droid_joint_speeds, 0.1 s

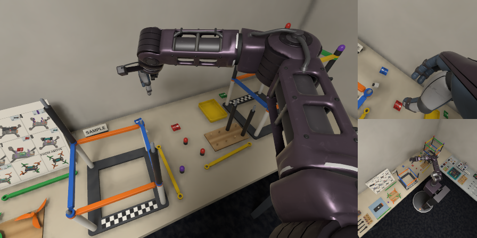R joints 101 38 -99 96 64 -69 67, 593 -118 1129, 2 0 -100, 100 -3 2, 34, tips 13 16 104, 20 62 106, 5 63 105, -8 34 55, -18 33 50. Torso joints 758. Base. Head -23 47. Camera 125 -33 1479, 63 -26 -73, -39 -92 0

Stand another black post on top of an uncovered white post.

[-0.17, 0.45, -0.03, 0.02, -0.15, 0.03, 0.05, 0.58, 0.000, 0.000, 0.000, 0.000, 0.000, 0.000, 0.000, 0.000, 0.000, 0.000, 0.000, 0.000, 0.000, 0.000, 0.000, 0.001, 0.000, 0.000, 0.00, 0.00, 0.00]
